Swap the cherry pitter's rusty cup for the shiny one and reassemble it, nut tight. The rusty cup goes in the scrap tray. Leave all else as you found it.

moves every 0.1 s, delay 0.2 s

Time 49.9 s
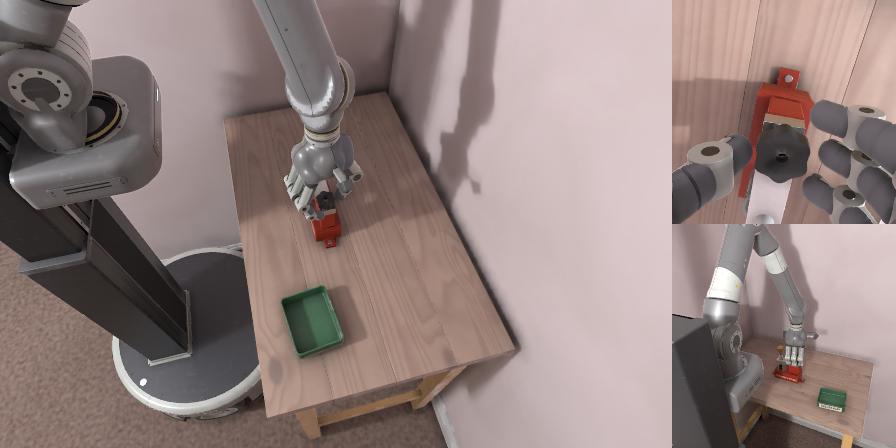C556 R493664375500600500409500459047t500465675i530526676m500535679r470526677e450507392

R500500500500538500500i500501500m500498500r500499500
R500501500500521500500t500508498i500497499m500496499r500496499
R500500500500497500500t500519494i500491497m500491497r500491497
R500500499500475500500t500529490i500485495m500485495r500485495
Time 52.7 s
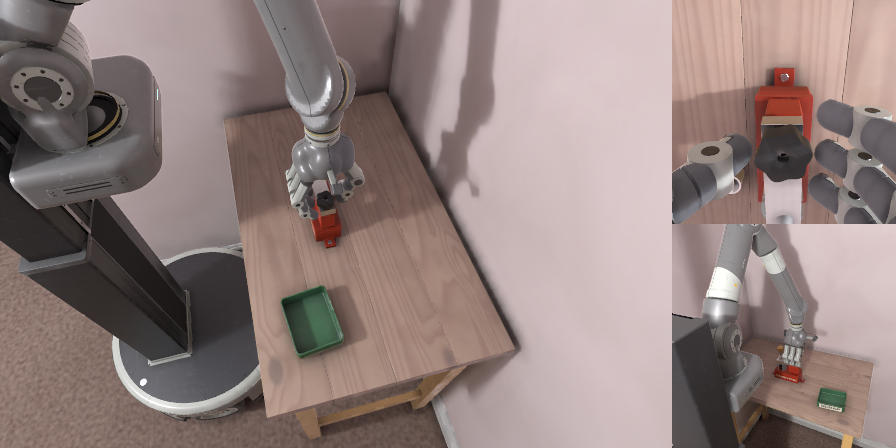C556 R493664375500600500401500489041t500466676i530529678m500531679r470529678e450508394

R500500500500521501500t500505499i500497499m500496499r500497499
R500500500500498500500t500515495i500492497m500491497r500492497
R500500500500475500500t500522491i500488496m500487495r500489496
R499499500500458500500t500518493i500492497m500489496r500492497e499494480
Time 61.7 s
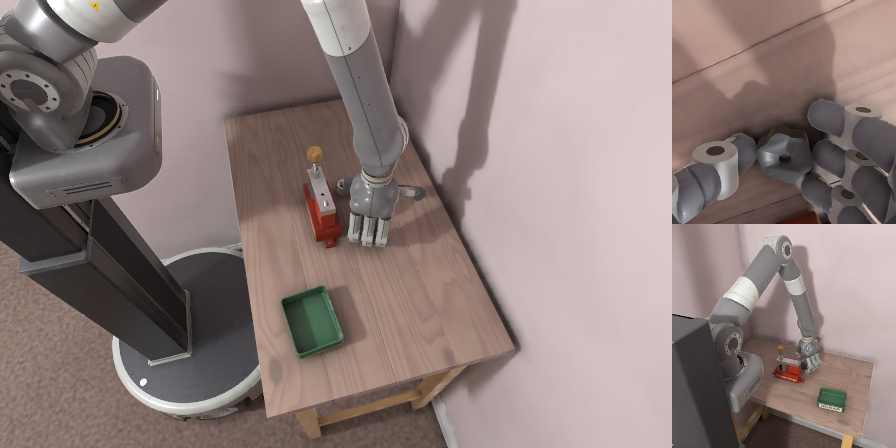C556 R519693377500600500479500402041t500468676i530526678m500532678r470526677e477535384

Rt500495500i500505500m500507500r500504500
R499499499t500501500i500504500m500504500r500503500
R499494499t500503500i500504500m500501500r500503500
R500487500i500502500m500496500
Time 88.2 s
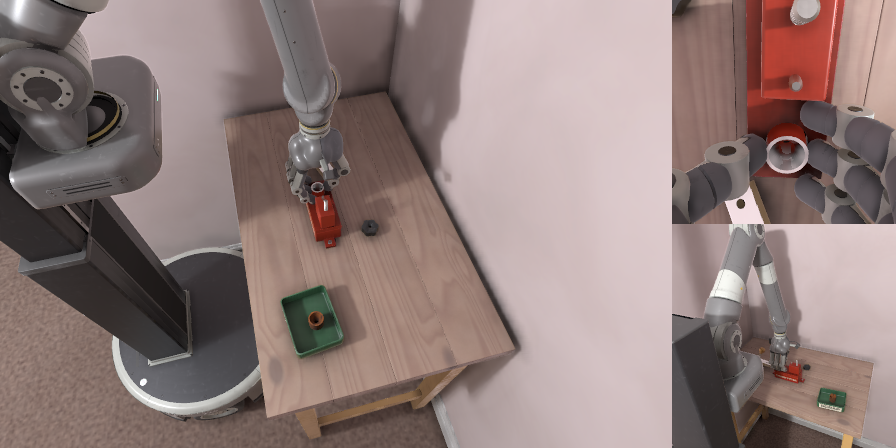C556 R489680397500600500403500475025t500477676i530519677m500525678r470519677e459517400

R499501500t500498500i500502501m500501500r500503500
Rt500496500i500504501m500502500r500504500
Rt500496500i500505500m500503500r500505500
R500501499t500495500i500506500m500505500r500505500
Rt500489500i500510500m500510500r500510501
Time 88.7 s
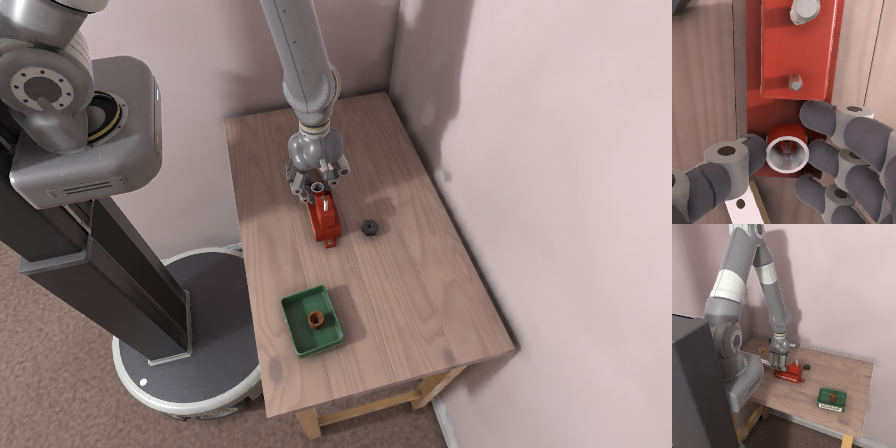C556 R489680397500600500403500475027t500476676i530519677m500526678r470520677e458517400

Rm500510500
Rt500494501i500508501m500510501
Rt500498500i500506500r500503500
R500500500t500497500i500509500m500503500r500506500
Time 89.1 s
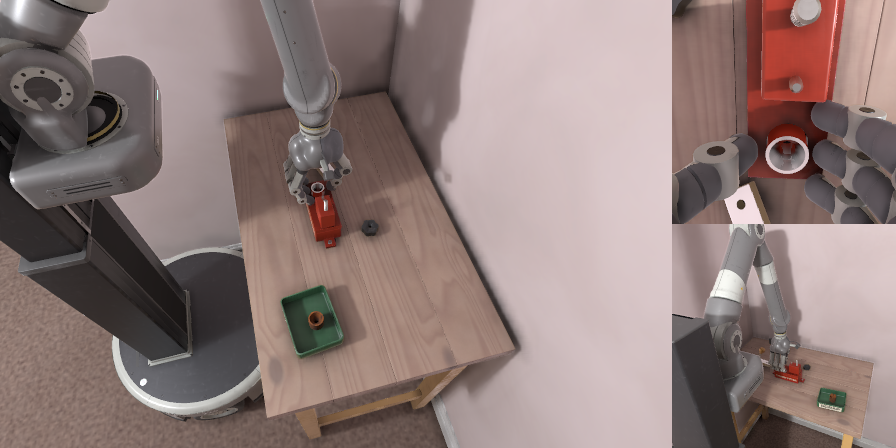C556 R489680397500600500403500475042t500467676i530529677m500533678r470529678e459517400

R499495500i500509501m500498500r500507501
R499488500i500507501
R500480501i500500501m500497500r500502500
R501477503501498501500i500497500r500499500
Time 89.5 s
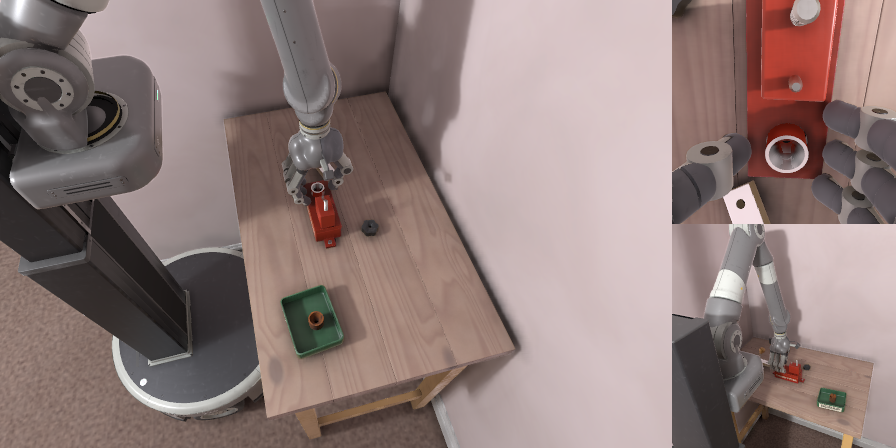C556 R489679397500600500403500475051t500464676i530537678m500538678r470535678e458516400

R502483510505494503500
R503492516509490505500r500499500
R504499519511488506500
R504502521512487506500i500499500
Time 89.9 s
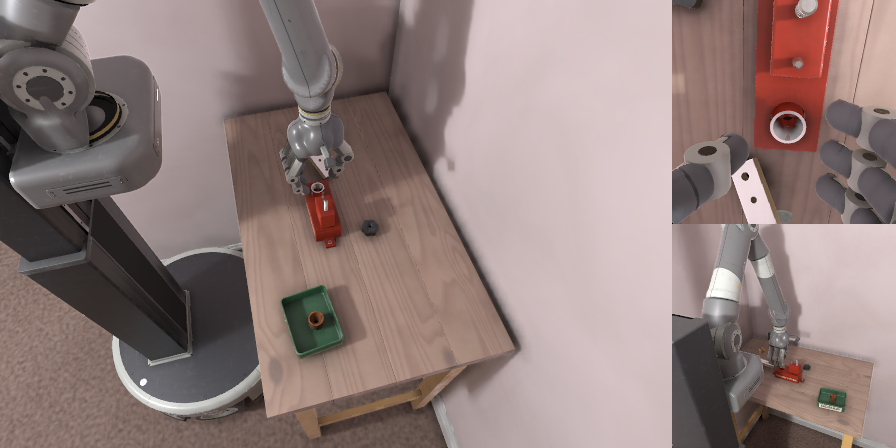C556 R489671399498600504404499471050t500463676i530537678m500536678r470536678e452511399

R503503522512487506500
R503503522512487506500
R504503522513487507500
R504503522513487507500
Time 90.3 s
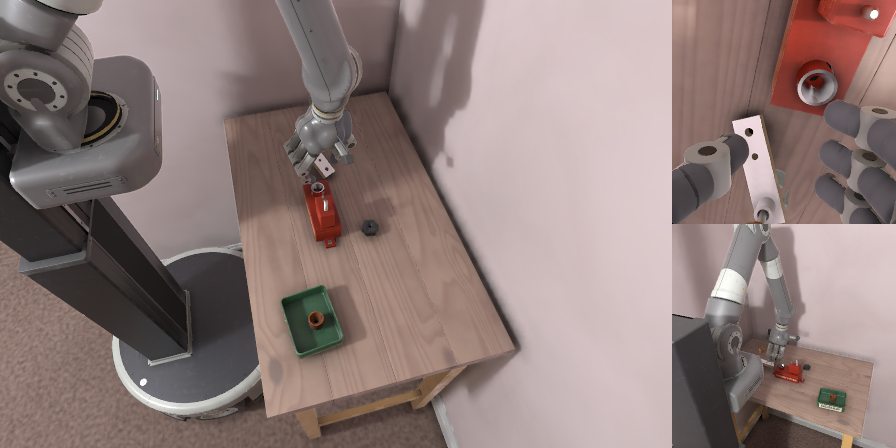C556 R490671407489598517411497455050t500463676i530536678m500536678r470536678e458514391

R503505522512488506500
R501508521510489505500
R499511516507493503500
R497511510504497502500
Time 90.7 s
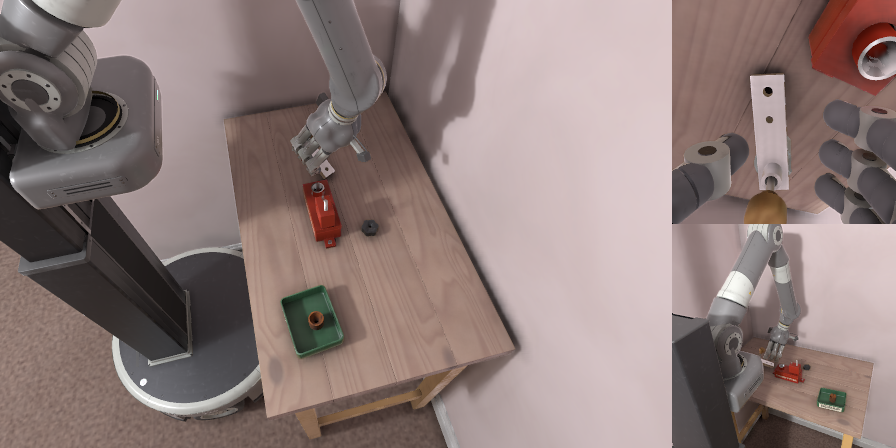C556 R491672418473591531423499436050t500463676i530536678m500536678r470536678e467521386

R498507504
hold
R500500500
hold
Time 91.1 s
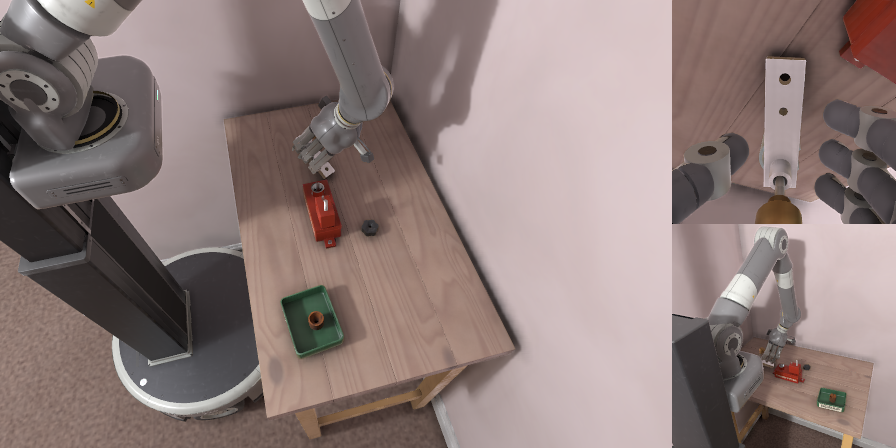C556 R490676423467588535428500431050t500463676i530536678m500536678r470536678e472527385

R499501501
R496505504500499500500t500504499i500497499m500497499r500497499
R492509508t500502500i500498500m500498500r500498500
R490514511t500506499i500497499m500497499r500497499
R489517512t500502500i500497500m500497500r500497500
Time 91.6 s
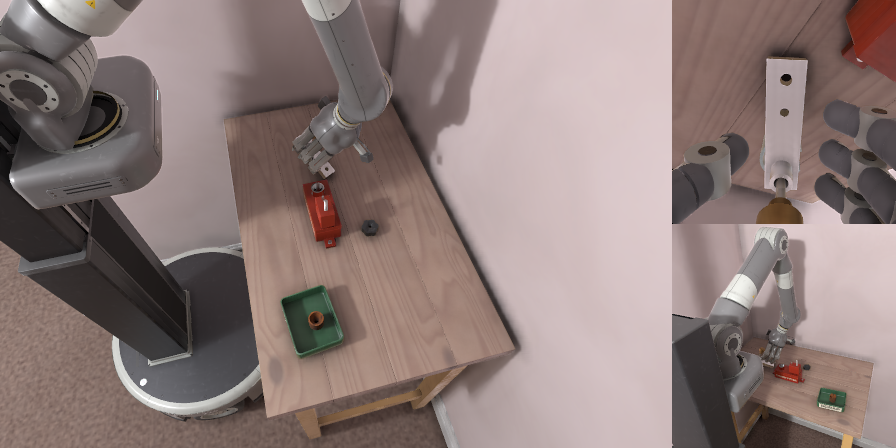C556 R490677424467588535428501431049t500463676i530535678m500535678r470535678e472528385

R491516509t500510500i500489500m500489500r500489500
R494513506t500509501i500489501m500489501r500489501
R497507503500500500500t500509498i500496499m500497499r500496499
R498503501t500499500i500499500m500498500r500498500
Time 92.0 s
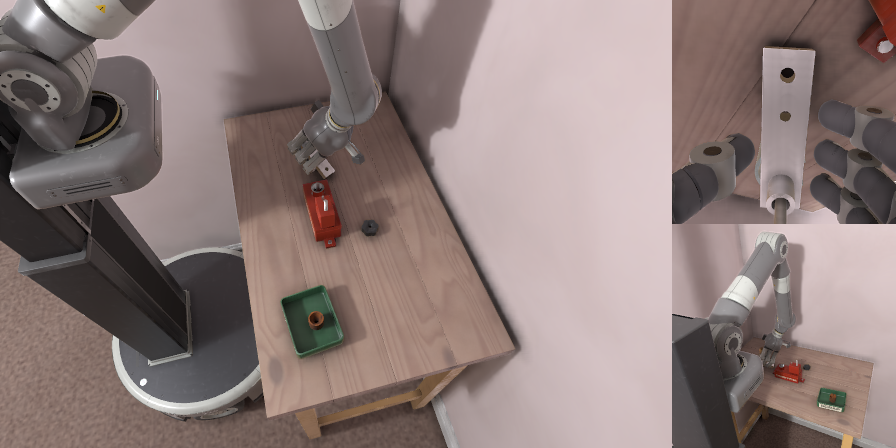C556 R485684429467587535428500431039t500468675i530530678m500530678r470530678e475532388

Rt500510497i500494498m500495498r500495498
Rt500520493i500487497m500488497r500488497
Rt500530488i500483495m500484495r500484495
Rr500484495
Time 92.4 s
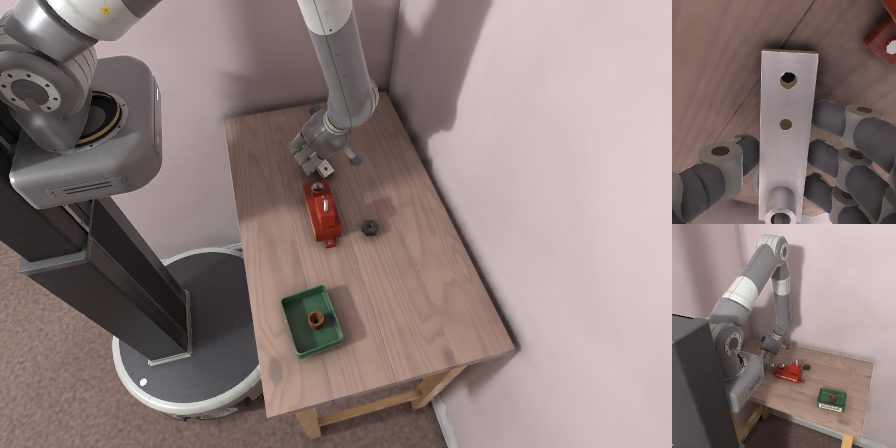C556 R484686429467587535428500431028t500473675i530525678m500525678r470525678e476534388

R500499500t500528488
R500493500t500526488i500485495r500485495e497495497
R500485499t500526489e493488497
R501476492498503499500e485478498
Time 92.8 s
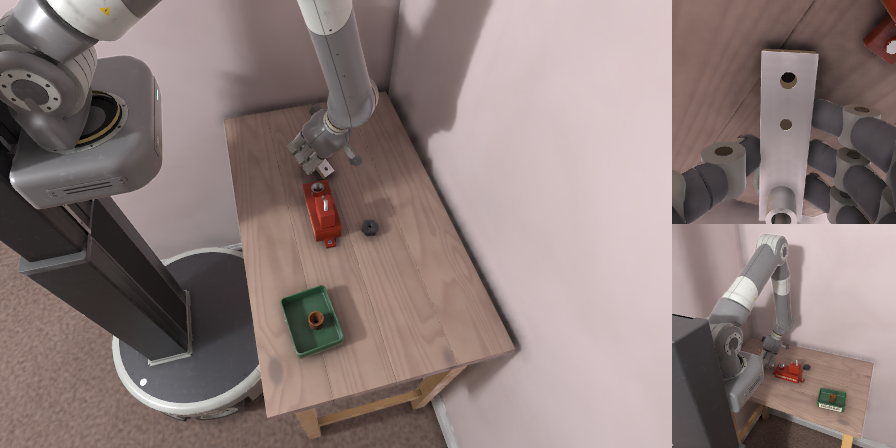C556 R484686429467588535428500430026t500474675i530524678m500524678r470524678e476534388

R502471484495505498500t500525490m500486496e478471500
R503473475492508496500r500486496
R503478469490511494500
R503480467489512494500t500524490
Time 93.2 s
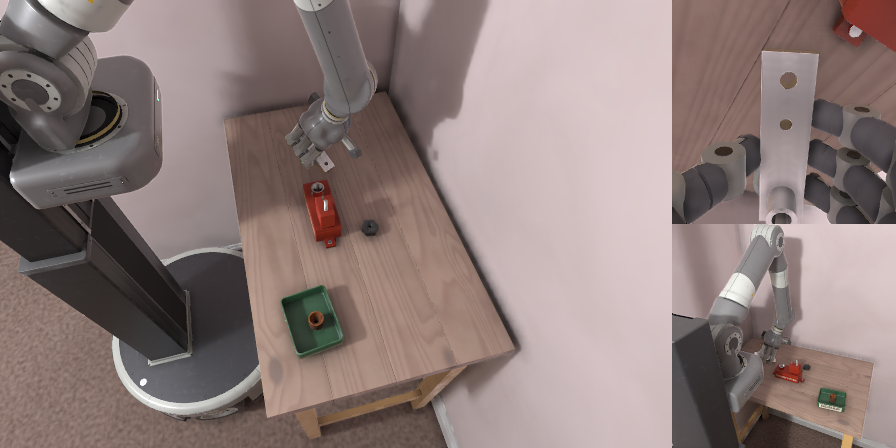C556 R485677426470589533425499434026t500474675i530524678m500524678r470524678e469525387

R504480466489512495500
R504480466489513494500i500486495
R504480466489512494500
R504480466489512494500
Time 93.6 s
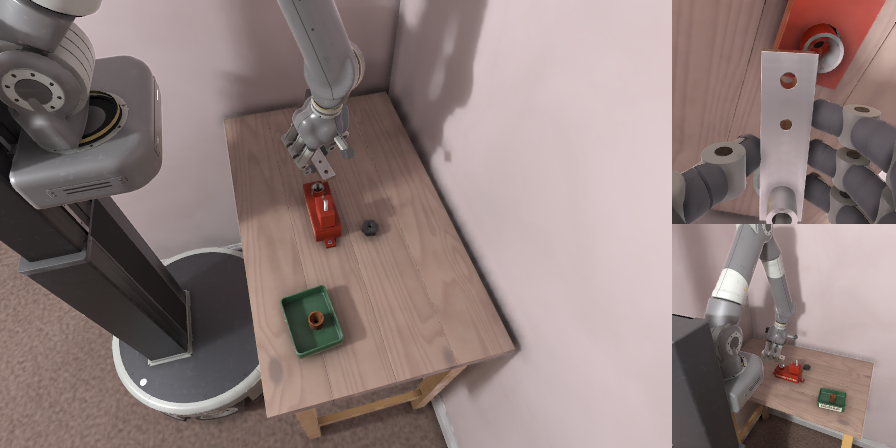C556 R487667409485596522413497450026t500474675i530524678m500524678r470524678e457512389

R504481467488512494500
R504485470489511495500
R504491474491509496500t500523491i500486496
R503500483494506497500
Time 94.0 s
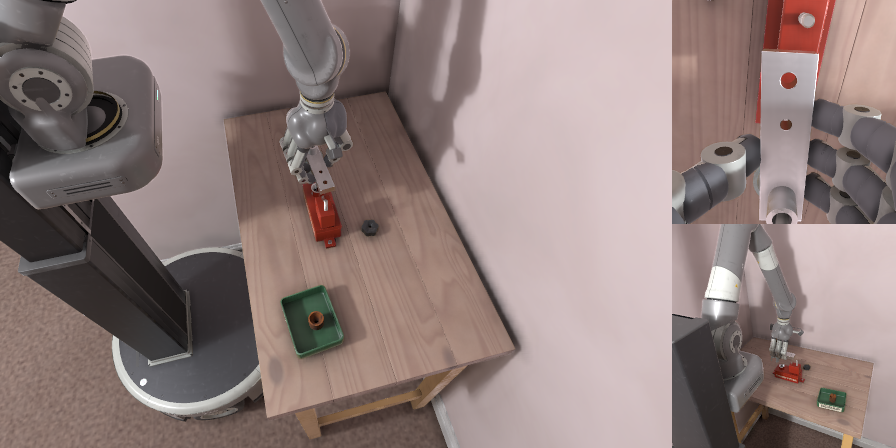C556 R489659395497600508405499468026t500474675i530524678m500524678r470524678e445504392

R502507492497503499500
R500507498498501500500
hold
hold
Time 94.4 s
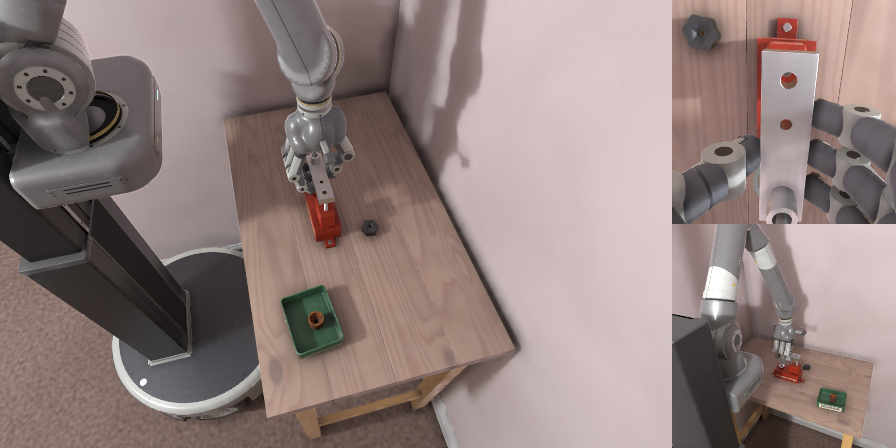C556 R490659388500600501403500475027t500474675i530524678m500524678r470524678e443503395

Ri500487496m500487496r500487496
R500500500t500522492
R501503500500500501500
R501507500500499503500
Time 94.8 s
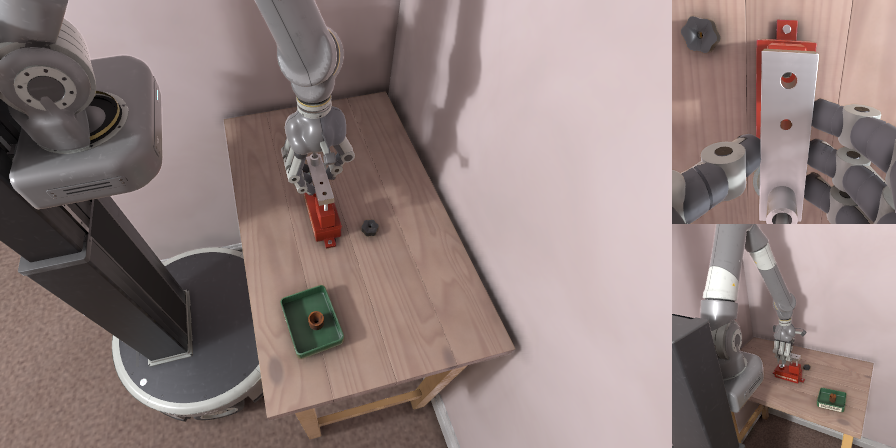C556 R490660388500600500403500475027t500474675i530524678m500524678r470524678e443504396

R501511500
R501513500
R500513499
R499512500
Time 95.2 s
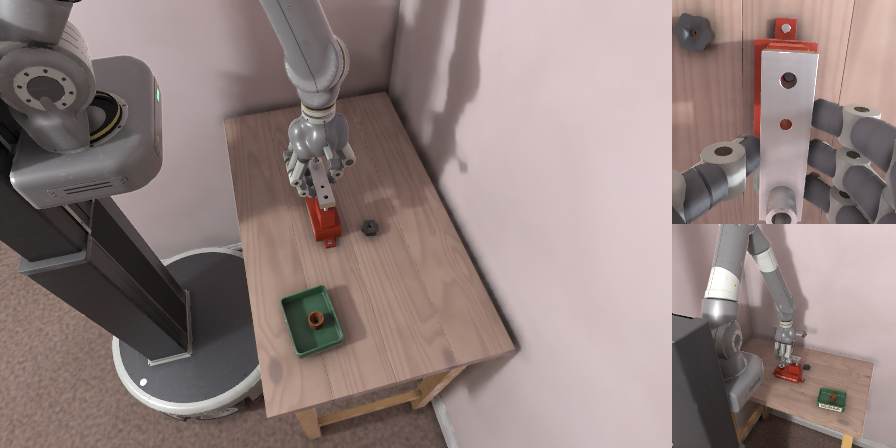C556 R490664388497600500403497474027t500474675i530524678m500524678r470524678e447506397

R500511500
R500509500e508505495
hold
hold
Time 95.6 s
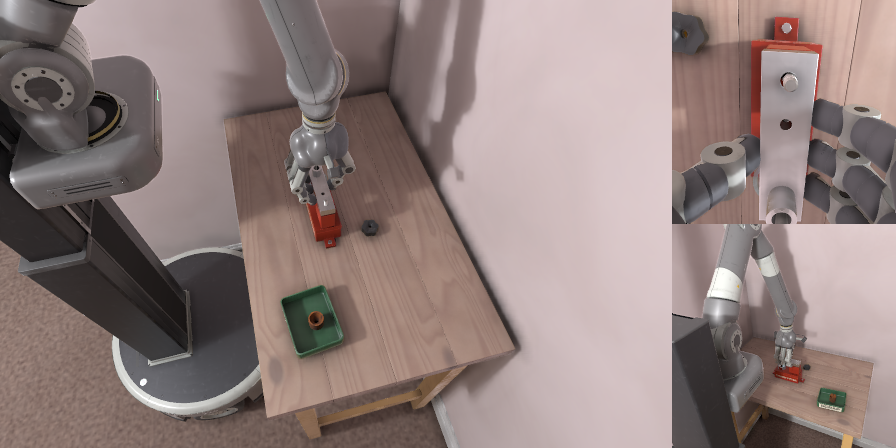C556 R490669388498600500403498474027t500474675i530524678m500524678r470524678e452510397

hold
R500501500
Rt500516494i500491497m500491497r500490497
Rt500505498i500497499m500497499r500497499
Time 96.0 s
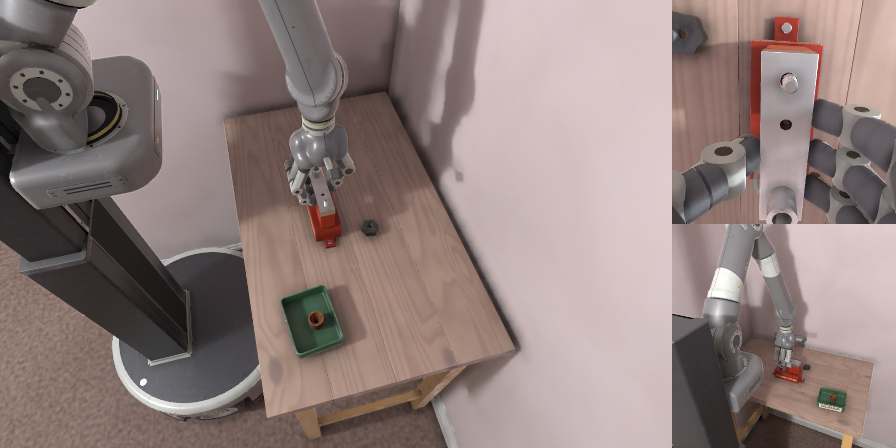C556 R490670388498600500403498474027t500474675i530524678m500524678r470524678e452510396

Rt500499500i500501500m500501500r500501500
Rt500498500i500502500m500502500r500502500
Rt500497500i500503500m500503500r500503500
Rt500496500i500504500m500504500r500504500
Rt500490500i500509500m500509500r500509500
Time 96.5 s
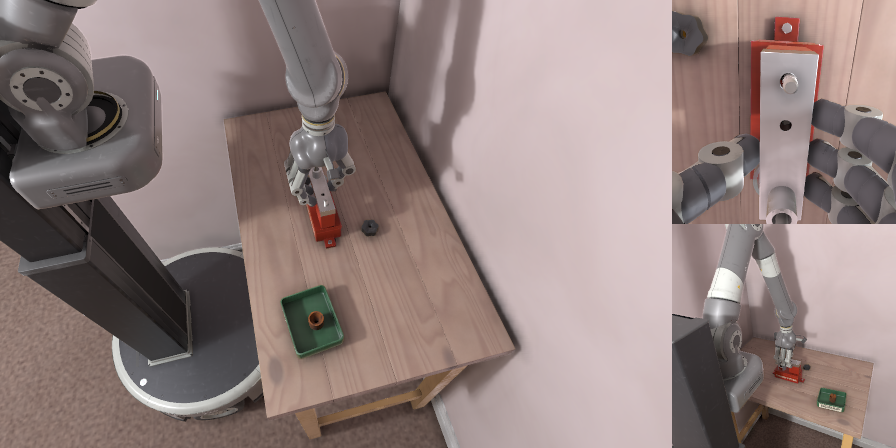C556 R490670388498600500403498474030t500472675i530526678m500526678r470526678e453510396

Rt500492500
hold
hold
R500499500
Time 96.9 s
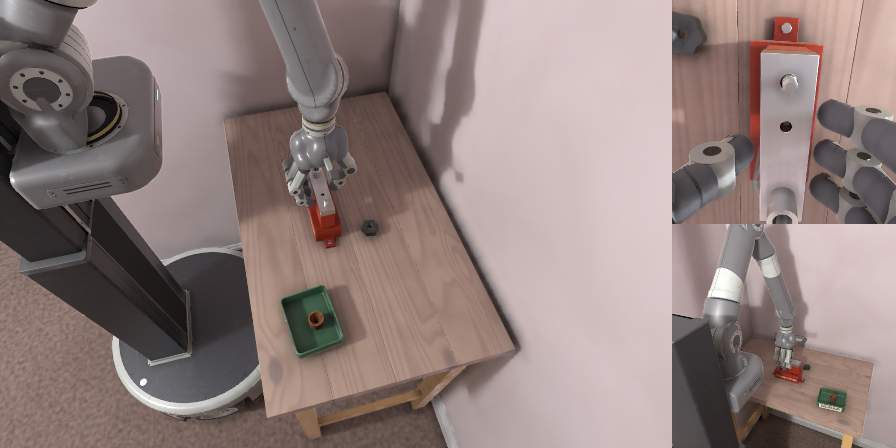C556 R490670388498600500403498474045t500465675i530533678m500533678r470533678e453511396

R501494499
R501489497
R501484495
R503480494500499500500
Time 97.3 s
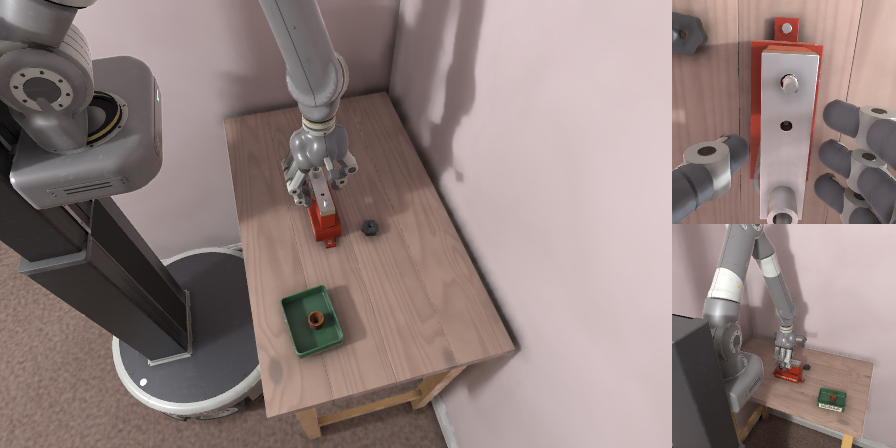C556 R490670388498600500403498474049t500463675i530535678m500535678r470535678e452510396

R508478492500494500500
R513479491500489500500
R518488491500485500500
R521496492500483500500
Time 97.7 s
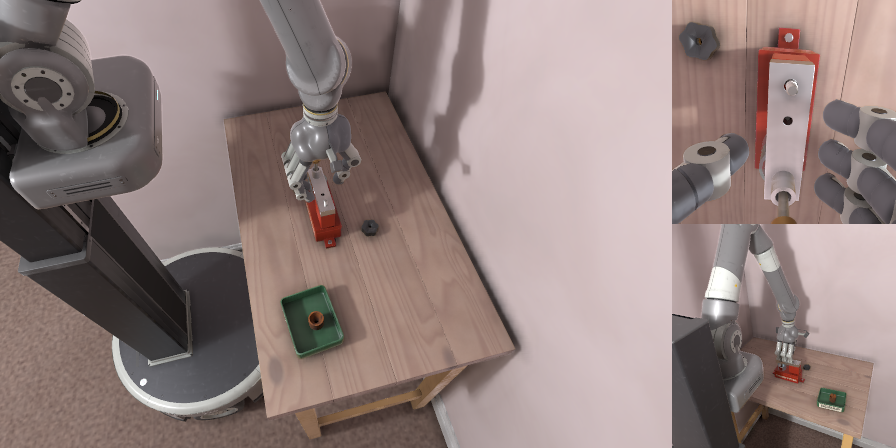C556 R492661386498600500404498471049t500463675i530535678m500535678r470535678e446505394

R522500493500482500500
R522500494500482499500
R521500494500482499500
R521501493500482500500
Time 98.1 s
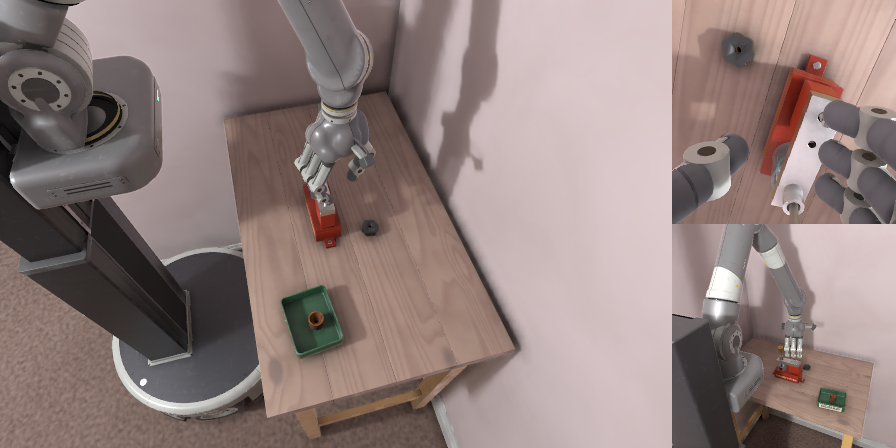C556 R501658382498600500415498448050t500462675i530535678m500535678r470535678e448506391

R520504494501482500500
R518507494501483499500
R517510495500483499500
R515514496500482499500
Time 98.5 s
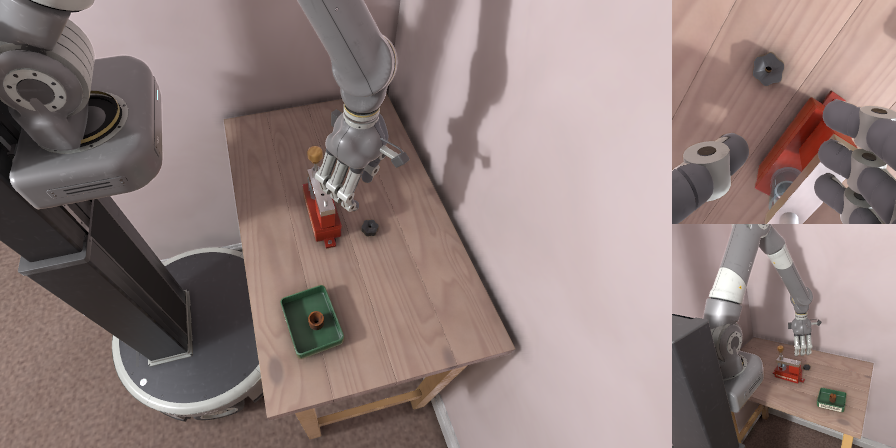C556 R509658380498600499430499429050t500462675i530535678m500535678r470535678e454509387

R513520496500482499500
R509526497500482499500e520517487
R506532498501483499500
R504534499501485499500
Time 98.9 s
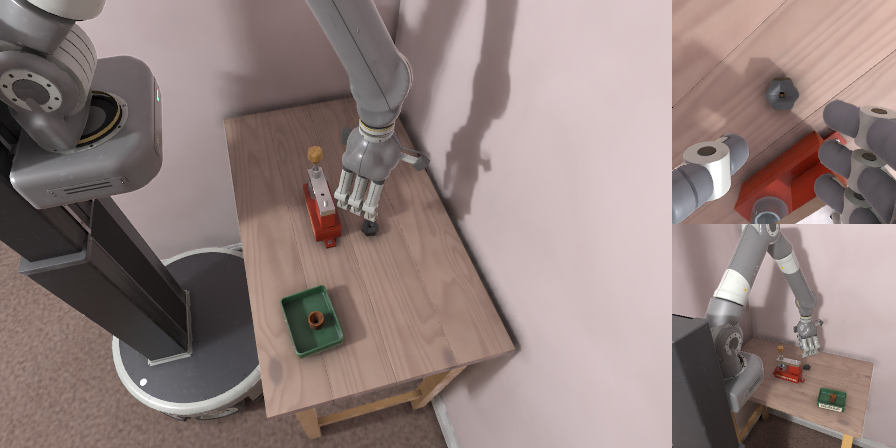C556 R517665377499600500455499411050t500462675i530535678m500535678r470535678e461515384

R501529500500488500500
R500520500500492500500
R499510500
hold
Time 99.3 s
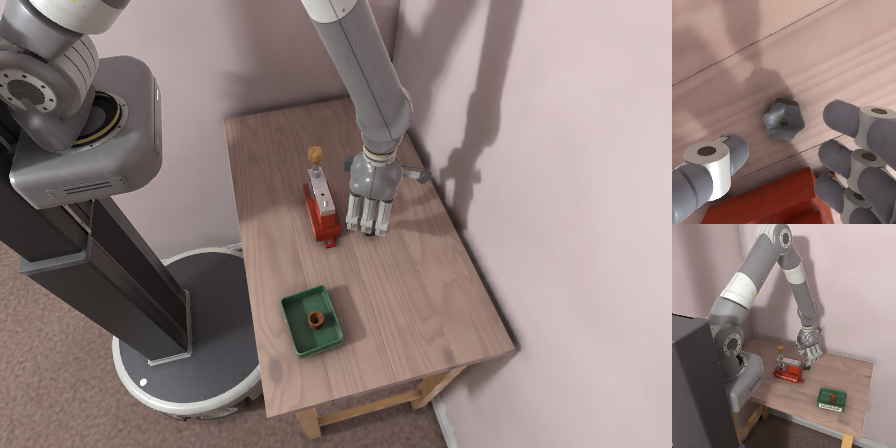C556 R519679377499600500477500403050t500462675i530535678m500535678r470535678e470524379

R500499500500500499500
hold
R500500500
R500501500
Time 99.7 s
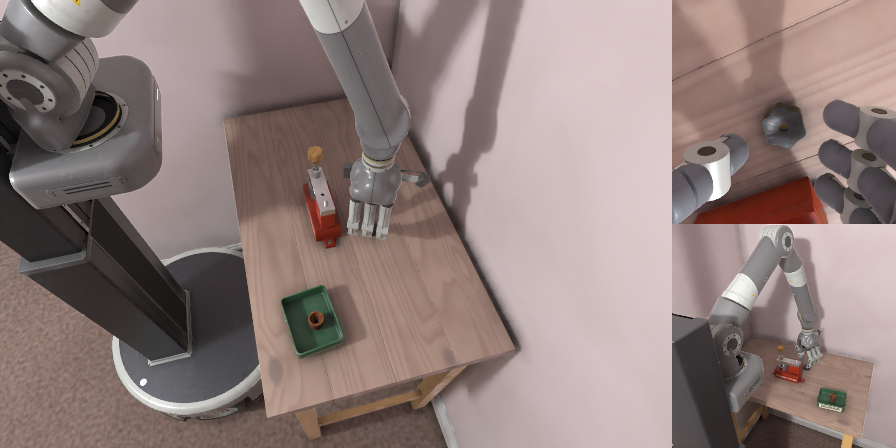C556 R519681377500600500480500402050t500462675i530535678m500535678r470535678e471525379

R500506500
R500511500
R500518500
R501521499t500503501i500496500m500496500r500495500
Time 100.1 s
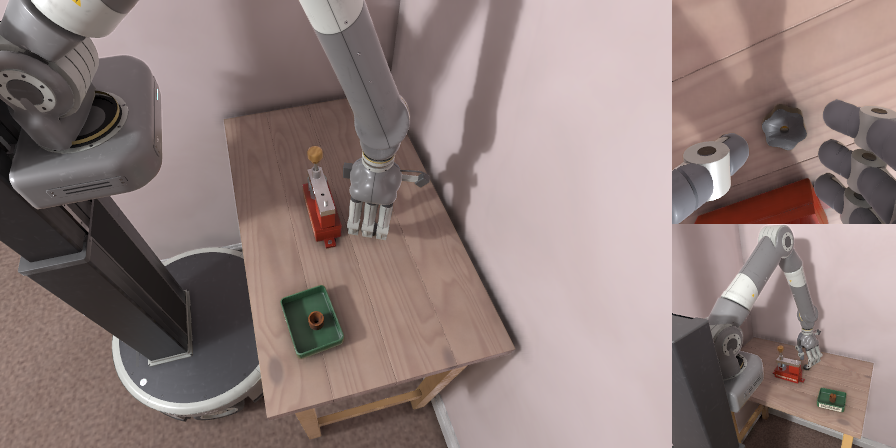C556 R519682377500600500480500402050t500462675i530535678m500535678r470535678e471526379

R500518499t500511501i500489500m500489500r500489500
R500513500t500507499i500496499m500496499r500496499
R500507500t500502500i500498500m500498500r500497500
R499503500t500503499i500499500m500499500r500498500
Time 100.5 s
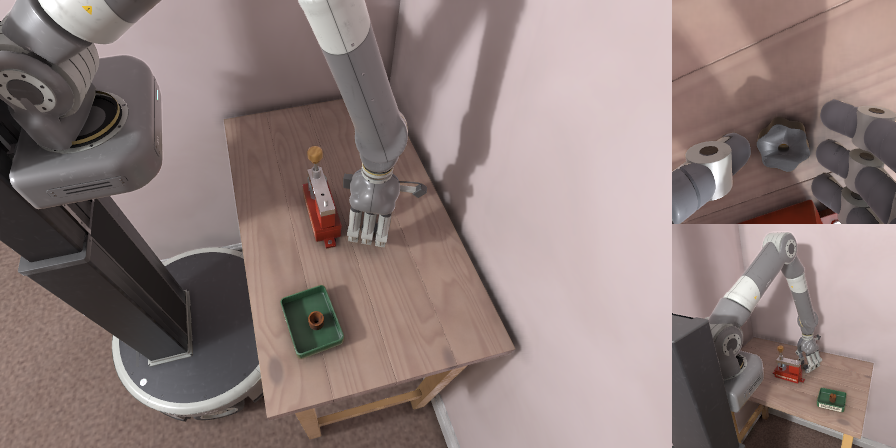C556 R519690377500600500480500402043t500465676i530532678m500532678r470531678e476532379

R500501500t500514496i500492499m500492499r500492498
Rt500525491i500486496m500486496r500486496
Rt500529488i500485495m500483495r500485495
Rt500524491i500490497m500480494r500490497
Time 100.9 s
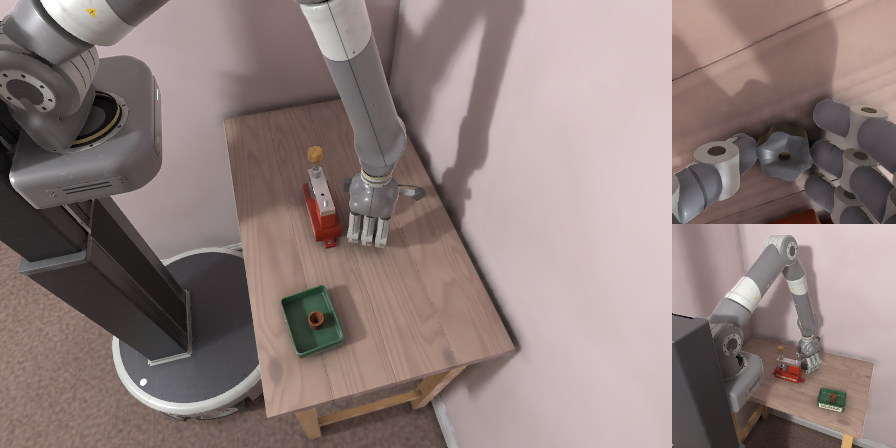C556 R519692377500600500480500402035t500471675i530527678m500529678r470526678e477534379

R500499500t500516494m500474493r500495499
R500493500t500510497i500500501m500477495r500500501
R500486500t500505499i500504502m500479495r500503502
R499475500t500502500i500505502m500482496r500505502
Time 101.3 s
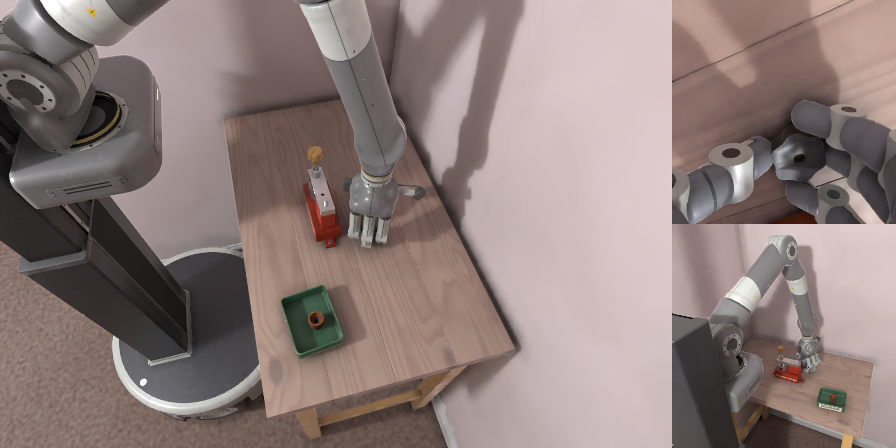C556 R519692377500600500480500402032t500481672i530513673m500536680r470512674e477534379

R497465500500501500500t500501500i500506502m500484496r500506502
R493458499t500500501i500506502m500487497r500506502
R487456499500501501500t500500501r500505501
R479458499500502501500t500501500i500504501m500490498r500504501e467467498
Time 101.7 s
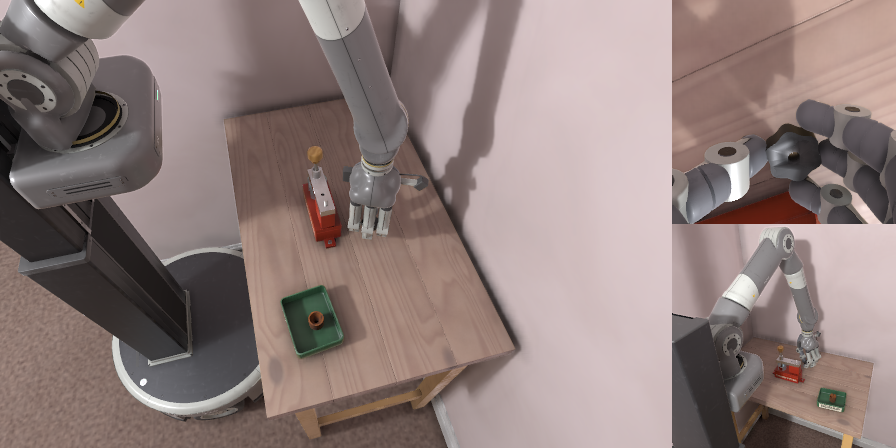C556 R518682377501600500479500402033t500476675i530518676m500533679r470517676e471526379

R472462499t500501499
R465468498500502501500i500502501m500493498r500502501
R462474498500502501500m500493498
R466482498t500506498i500499500m500491498r500499500
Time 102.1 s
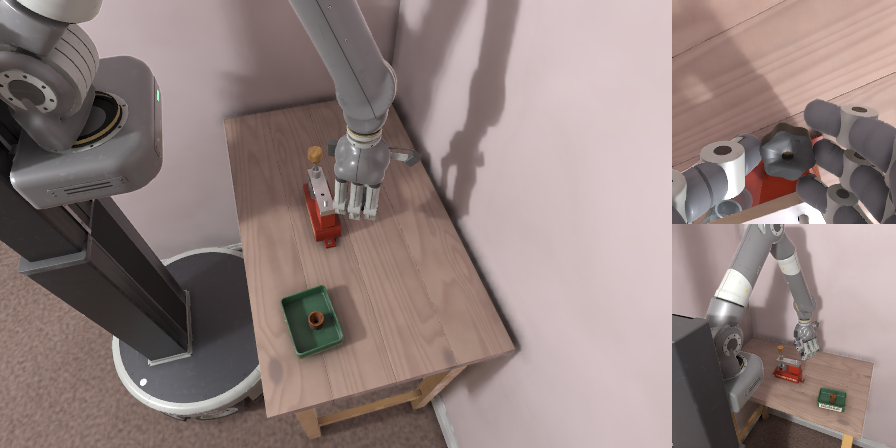C556 R510663376501600500477500403034t500472676i530522677m500530679r470522677e456511379

R473491498500501501500t500509497i500497499m500490497r500497499
R484501499t500510497m500489497
R494507500
R499506500
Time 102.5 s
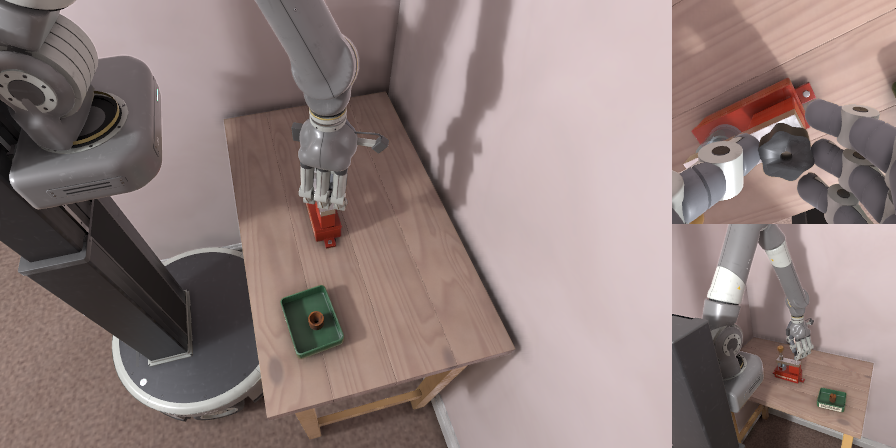C556 R496655375501600500475500403034t500472676i530523678m500529679r470522678e443502378

hold
hold
R500500500
R500501500
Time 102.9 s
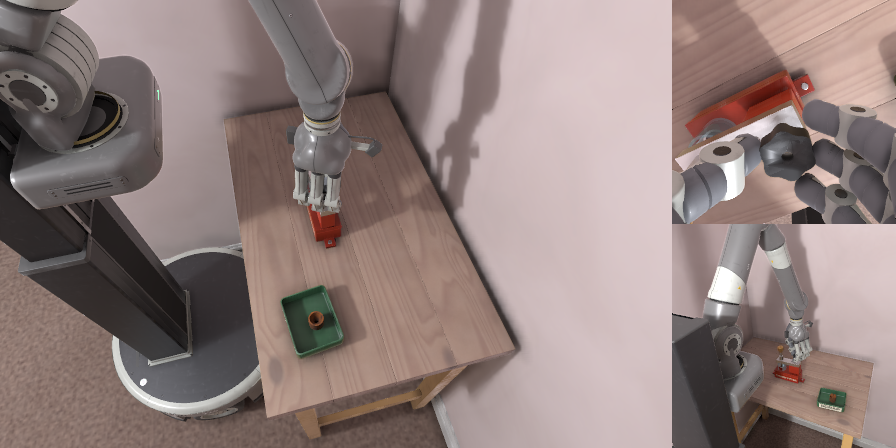C556 R494657375500600500475500403033t500473676i530521677m500530679r470520677e444502378

R501504501t500507498
R501508502
R501510501
R501510500
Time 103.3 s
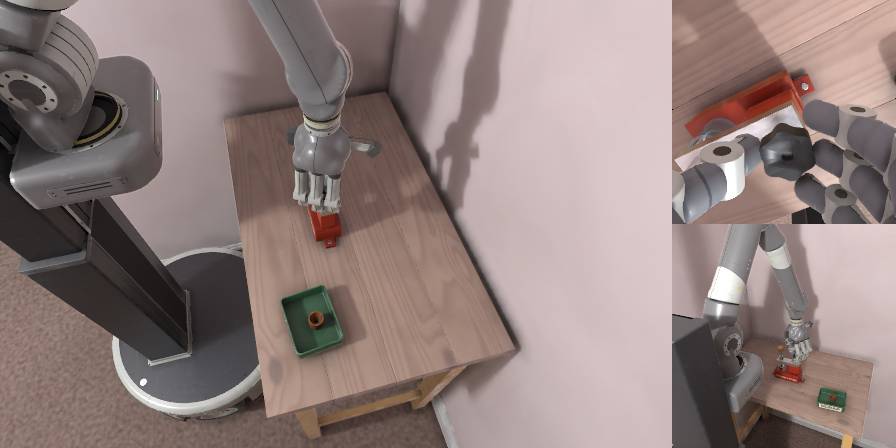C556 R494658375500600500475500403033t500473676i530521677m500530679r470520677e445503379

R500508500
R499508500
hold
R500501500
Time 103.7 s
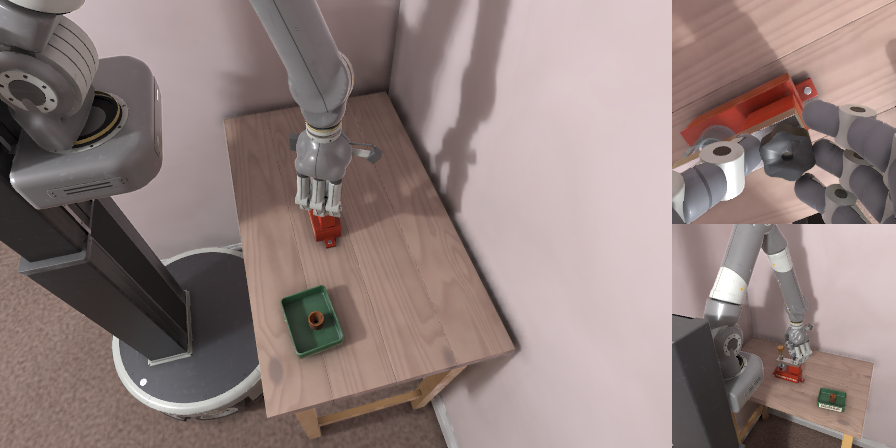C556 R494662376500600500475500403033t500473676i530521677m500530679r470520677e449505379

hold
hold
R500501500500502500500
R500501500500506500500
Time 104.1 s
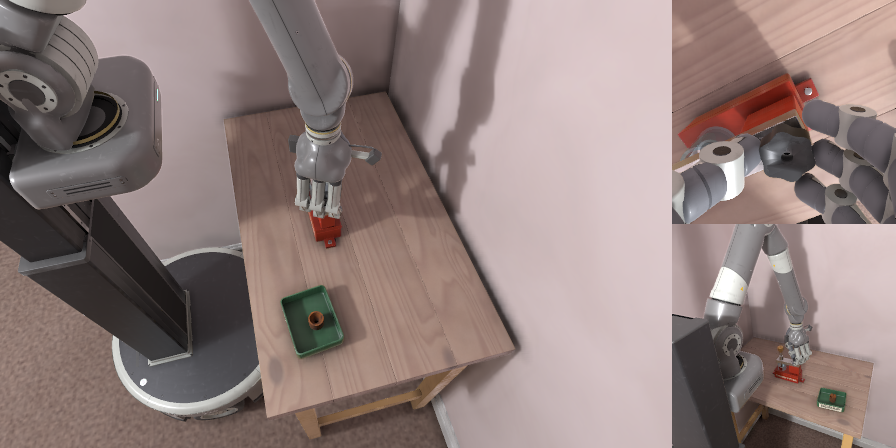C556 R494663376500600500475500403033t500473676i530521677m500529678r470520677e450506379

R500501500500515500500
R500501500500525500500
R500501499500538500500
R499501499500548500500e501502514
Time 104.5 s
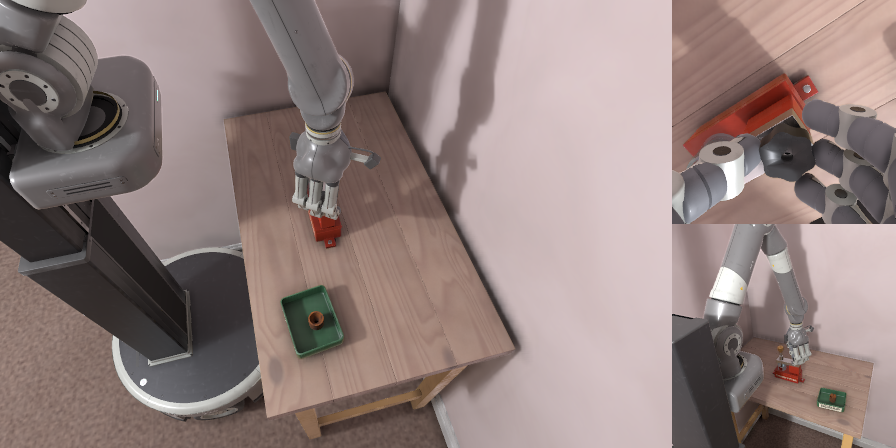C556 R494663376500600500459500409033t500473676i530521677m500529678r470520677e450506380

R499501499500553500500
R499501499500554500500
R499501500500554500500t500509498
R498501500500552500500
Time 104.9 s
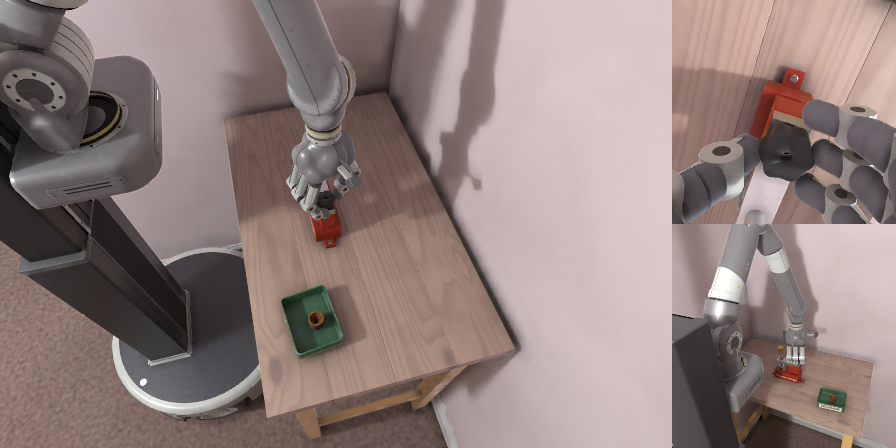C556 R494663375500600500409500458033t500472676i530521677m500529678r470520677e450506386

R498501500500545500500
R498502500500535500500t500507498m500492498e501507525
R499502500500520501500t500503499m500497499
R499501500500502501500t500499500i500501500m500501500r500501500e500504510
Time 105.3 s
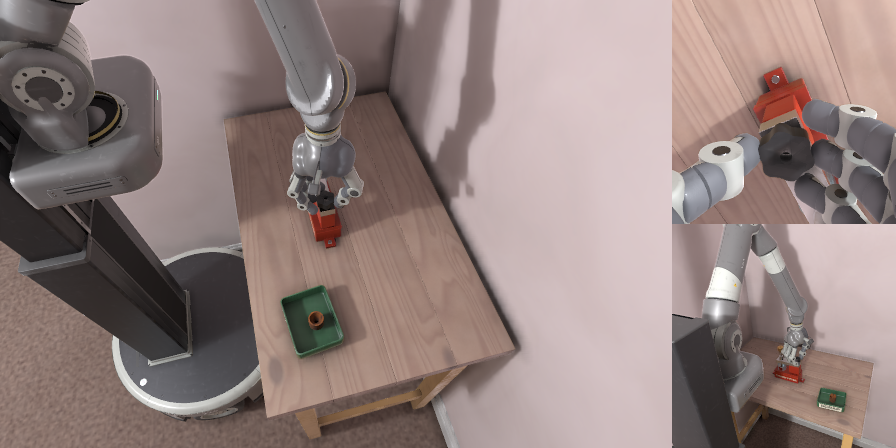C556 R494663375501600500404501528033t500472676i530521677m500529678r470520677e449508395

R499501500500479500500t500498500i500503500m500502500r500503500e500500497
R498501500500460500500t500497500i500504500m500503500r500504500
R499501501500450500500t500496500i500505500m500505500r500505500
R500500501500446500500t500494500i500509501m500505500r500510501
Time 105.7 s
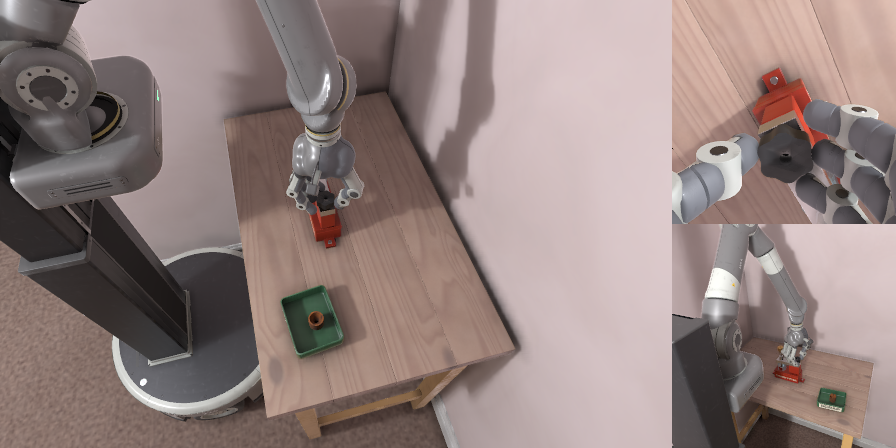C556 R494663375500600500401500517037t500470676i530522677m500531678r470521677e449509399

R500500500500446500500t500494500i500508501m500501500r500509501e500495477
R500500500500446500500t500505500i500499501m500495500r500499501
R500500500500447500500t500506500r500496501
R500499500500451500500m500495500
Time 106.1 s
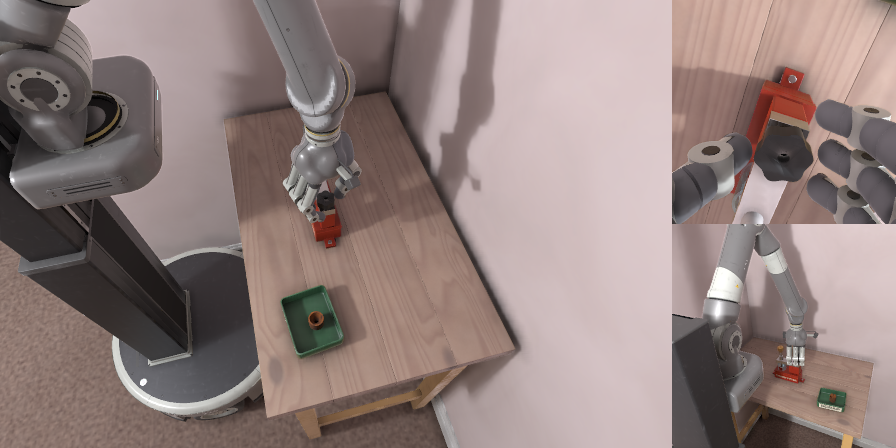C556 R494664375500600500420500440047t500464676i530531678m500535678r470530678e450507391

R500499500500463500500t500504500m500495500r500498500
R500500500500478500500t500505498m500498499r500498499
R500500500500503500500t500512496i500495498m500495498r500495498
R500500500500525500500t500518493i500492497m500492497r500492497
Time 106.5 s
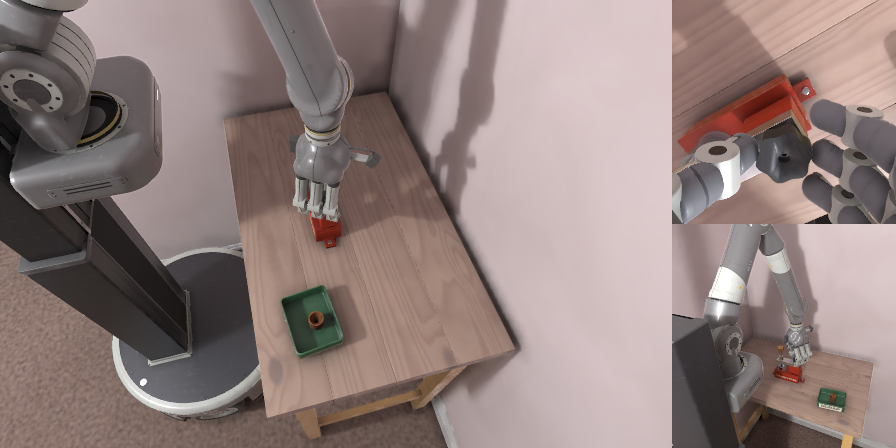C556 R494663375500600500473500404036t500470676i530526678m500529678r470526678e450506384

R500500499500541500500t500516495i500493498e501501510
R499500498500551500500m500490498r500495499
R499500498501556500500t500513496r500498500
R498499499500556500500t500511497m500490498r500500501
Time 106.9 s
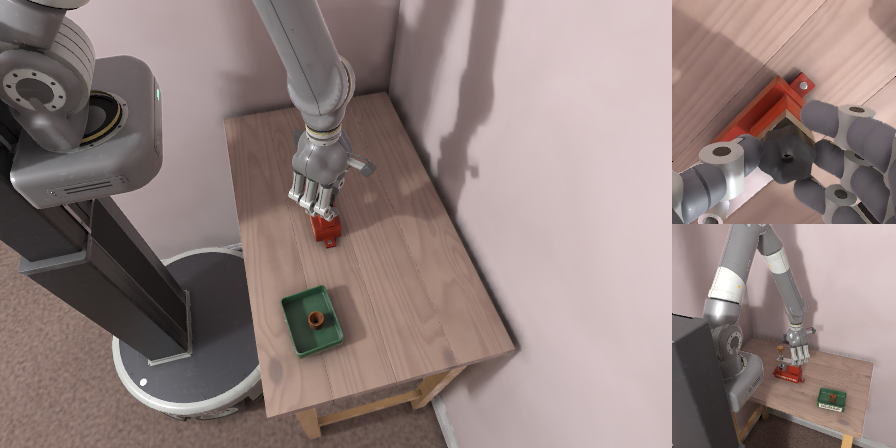C556 R494664376500600500437500423033t500473675i530519676m500530678r470519675e450506386

R498500499500556500500t500509497i500501501m500492498r500501501
R498500499500554500500t500508498i500502501m500493499r500502501
R498500500500547500500t500506498i500503501m500494499r500503501
R498500500500537500500t500505499i500503501m500495499
